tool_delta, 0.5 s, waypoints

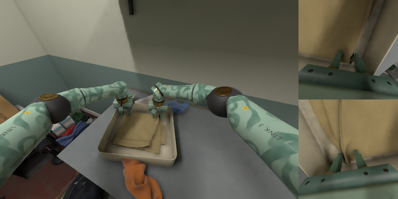R 53 511 434, 0 100 1, -99 0 12, 37. L -159 513 455, 1 100 0, -99 1 10, 37. Base. Head 0 40. Camera 556, 0 64 77, 100 0 0

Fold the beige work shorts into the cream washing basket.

R500497485500500500500 L501503486501501500500 B500500500
